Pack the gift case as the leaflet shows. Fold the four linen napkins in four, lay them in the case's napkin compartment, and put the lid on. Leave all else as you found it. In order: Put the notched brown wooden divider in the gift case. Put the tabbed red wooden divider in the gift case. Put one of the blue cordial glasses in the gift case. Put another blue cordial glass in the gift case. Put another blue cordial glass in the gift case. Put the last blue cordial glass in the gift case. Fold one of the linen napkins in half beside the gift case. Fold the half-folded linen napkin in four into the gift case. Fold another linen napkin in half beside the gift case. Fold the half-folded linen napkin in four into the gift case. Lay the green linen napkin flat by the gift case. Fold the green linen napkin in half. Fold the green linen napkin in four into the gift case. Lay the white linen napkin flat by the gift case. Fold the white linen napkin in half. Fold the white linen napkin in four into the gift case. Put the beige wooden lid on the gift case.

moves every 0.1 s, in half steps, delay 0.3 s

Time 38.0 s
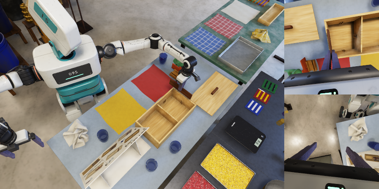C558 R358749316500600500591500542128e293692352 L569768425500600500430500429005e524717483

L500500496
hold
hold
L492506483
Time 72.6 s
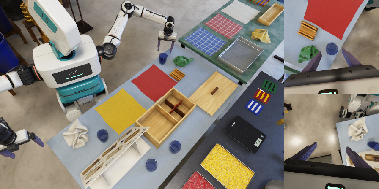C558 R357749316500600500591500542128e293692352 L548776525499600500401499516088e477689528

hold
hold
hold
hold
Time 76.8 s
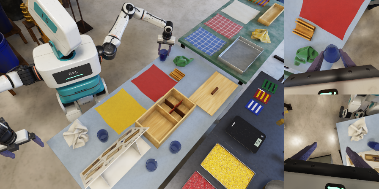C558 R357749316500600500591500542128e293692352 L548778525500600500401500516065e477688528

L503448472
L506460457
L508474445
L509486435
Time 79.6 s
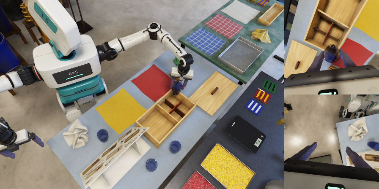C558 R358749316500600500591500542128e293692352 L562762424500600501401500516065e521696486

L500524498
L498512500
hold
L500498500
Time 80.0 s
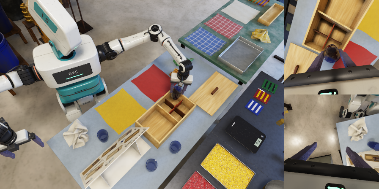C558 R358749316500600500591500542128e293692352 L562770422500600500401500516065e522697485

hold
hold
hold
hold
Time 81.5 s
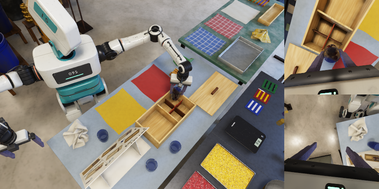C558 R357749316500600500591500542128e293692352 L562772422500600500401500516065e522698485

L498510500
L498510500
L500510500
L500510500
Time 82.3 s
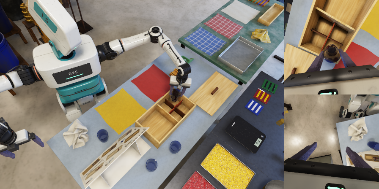C558 R358749316500600500591500542128e293692352 L562777422500600500401500516065e522700485

L500510500
L500510500
L500510500
L500510500
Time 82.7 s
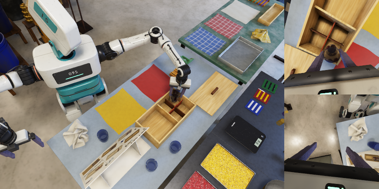C558 R357749316500600500591500542128e293692352 L562779422500600500401500516065e523701485

L500510500
L500510500
L500510500
L500510498
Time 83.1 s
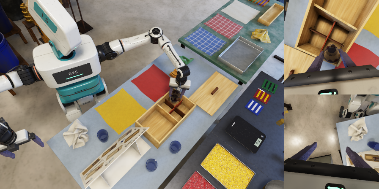C558 R357749316500600500591500542128e293692352 L562782422500600500401500516065e523702485

L500508498
L500508500
L500510500
L500512500
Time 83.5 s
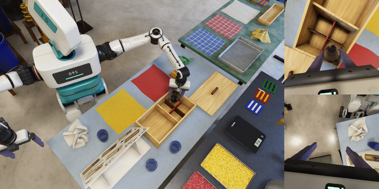C558 R357749316500600500591500542128e293692352 L562785422500600500401500516065e523702484

L500510500
L500508500
L500510500
L500510500
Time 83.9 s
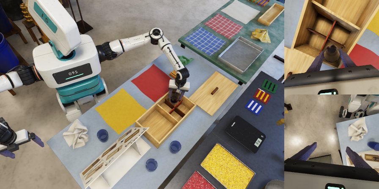C558 R357749316500600500591500542128e293692352 L562787422500600500401500516065e523702484

L500508500
L500506500
L500504500
hold
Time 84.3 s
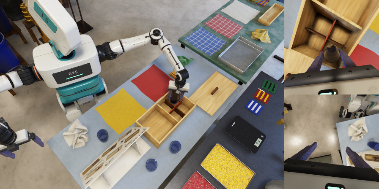C558 R358749316500600500591500542128e293692352 L562789422500600500401500516065e523703483

hold
L500500500500500500510
L500500500500500500509
hold
hold
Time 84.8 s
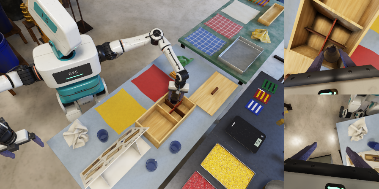C558 R357749316500600500591500542128e293692352 L562790422500600500401500516065e523703483

L498500500
hold
hold
hold
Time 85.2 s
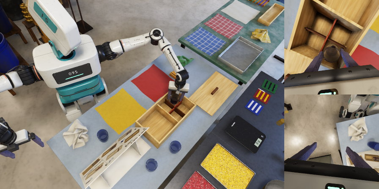C558 R357749316500600500591500542128e293692352 L562790422500600500401500516074e523703483

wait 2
L500486500
L500470500
L500464500
L500466502
L500466502
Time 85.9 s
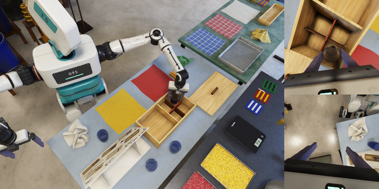C558 R357749316500600500591500542128e293692352 L562788422500600500401500516074e523703484

L500468500
L500480500
hold
hold
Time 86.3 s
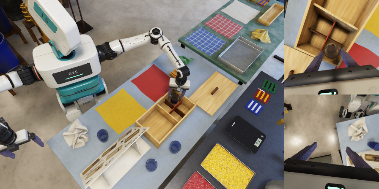C558 R357749316500600500591500542128e293692352 L562781422500600500401500516074e523702485

L490468499500502500514e496490504
L477438496500504500500e493484511
L455446489500508500500e493488513
L434476481500510502500e495492511
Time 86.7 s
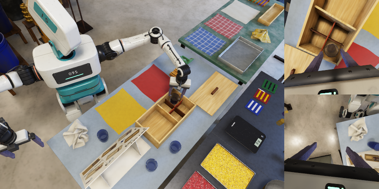C558 R358749316500600500591500542128e293692352 L562779422500600500401500516074e522701485

L423494476500512502500e495492509
L417498474500512500500
L415500475500512500500
L417498472500512502500
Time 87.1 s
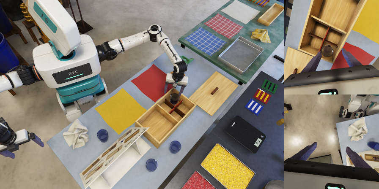C558 R357749316500600500591500542128e293692352 L551769419500600500402500522088e521698488

L417500472500512502500
L415500475498514502500
L415500475498514502500
L417500472500512502500
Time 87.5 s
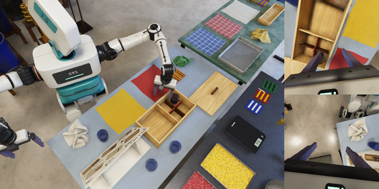C558 R357749316500600500591500542128e293692352 L533769413500600500405500531088e521696486

L417500472500512502500
L415498473498512502500
L415498473498512502500
L417500470498512502500
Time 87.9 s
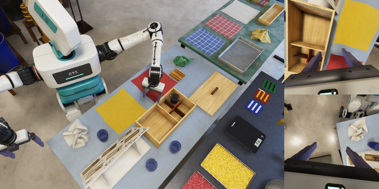C558 R357749316500600500591500542128e293692352 L514769407500600501408500540088e520687479

L416500468498512502500
L418498468498512502500
L424498464498512500500
L425500457498514500500
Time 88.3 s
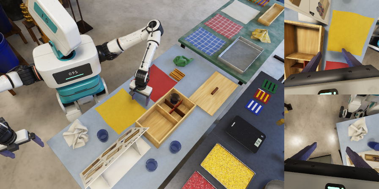C558 R357749316500600500591500542128e293692352 L496769401500600500413500549088e518676466

L429500451500514502500e485490417
L434498445500514502500e500520418
L439500438498516502500e500530420
L441500434498516502500e484518419
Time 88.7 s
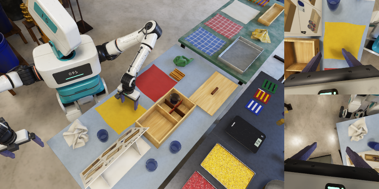C558 R357749316500600500591500542128e293692352 L479769393501600500418501557088e513669449

L441498432498514502500e472508420
L441498432498514502500e486542421
L447500439498516502500e512596426
L470500461e519592452
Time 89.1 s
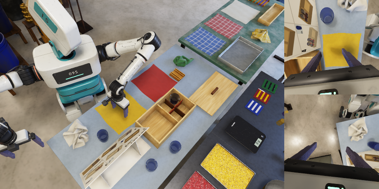C558 R358749316500600500591500542128e293692352 L465769380500600501425500566088e509673430

L490500485e510544483
hold
L500500500
hold
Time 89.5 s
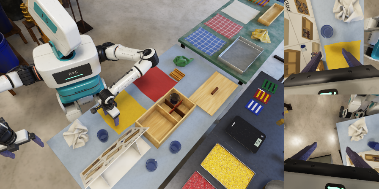C558 R358749316500600500591500542128e293692352 L456769369499600501431499572088e511688419

hold
hold
hold
hold
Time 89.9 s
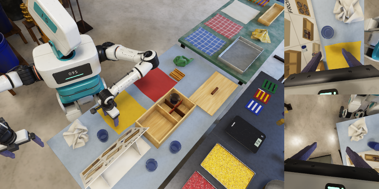C558 R357749316500600500591500542128e293692352 L456769369499600500431500572088e511688419

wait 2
L502500502 B500500499
R496500500 L504500504 B500500495
R492500503500502500500 L504500504 B500500492
R488500503 B500500491
R492500501500502500500 L500500502500498500500 B500500494
R502500500500500500500 L504500504
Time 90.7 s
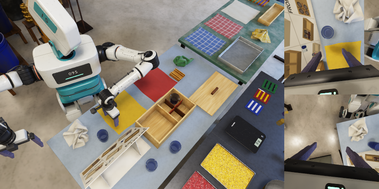C558 R355749316500600500592500540128e291693354 L456769369499600500432500573088e511688418

R510500497500498500500 L507500505500498500500
R512500497 L506500503500498500500
R508500497 L504500502
R502500500
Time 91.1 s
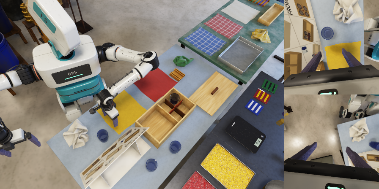C558 R353749317500600500592500539128e290693355 L456769369499600500432500573088e511688418

hold
hold
hold
hold
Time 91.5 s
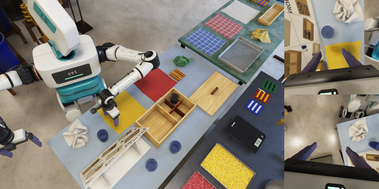C558 R354749317500600500592500539128e290692354 L456769369499600500431500573088e512688419

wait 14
B498500500
B491500500
B478500500
B464500500
B452500500
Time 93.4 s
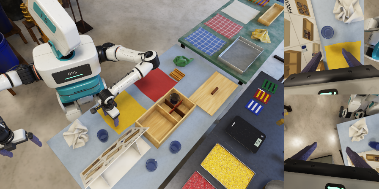C558 R354749318500600500592500539128e290692356 L456769370499600500431499573088e511688420

B444500500
B440500501
B439500501
B441500500
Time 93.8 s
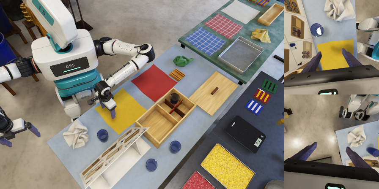C558 R346749336500600500592500539128e282692373 L448769388499600500431499573088e504688438

B447500500
B456500500
B468500500
B481500500
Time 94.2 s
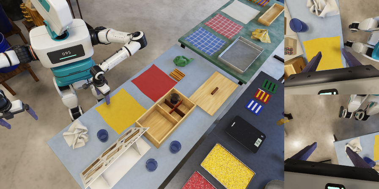C558 R336749360500600500592500539128e272693397 L438768412499600500431500572088e493688461

B493500501
B500500506
B502500515
B501500524
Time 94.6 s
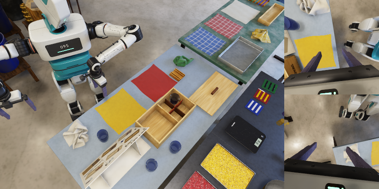C558 R332749369500600500592500539128e268693406 L434768421500600499431500572088e489688471

B500500533
R502500500 L500500502 B499500542
B499500550
L502500502 B499500556
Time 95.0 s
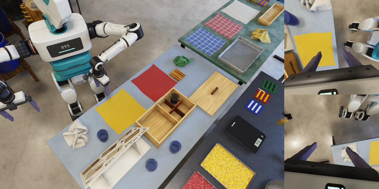C558 R341749366500600500589500546128e275693399 L439769425499600500426500568088e491688478

B500500562
B500500568
R502500500 B500500573
B500500577
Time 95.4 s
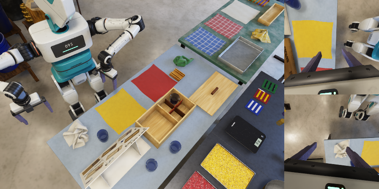C558 R364749363500600500580500560128e293692385 L450769439499600500416500554088e493688500

B500500579
B500500580
B500500581
B500500580
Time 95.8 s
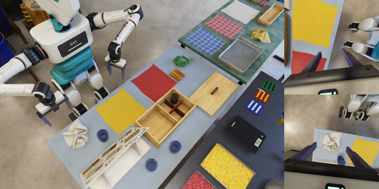C558 R395749366500600500564500577128e321692370 L462769459499600499406500533088e489688529

B500500578
B500500575
B500500572
B500500567
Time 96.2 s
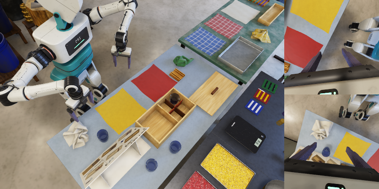C558 R426749376500600500544500590128e353692363 L468769483500600499400500510088e478688557

B500500561
B500500554
B500500547
R498500500 B500500539
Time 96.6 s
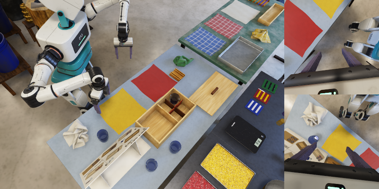C558 R450749391500600500524500597128e381692363 L469769504500600499401500489088e463688578

B500500530
L500500498 B500500521
R500500498 B500500512
R500500496 B502500504
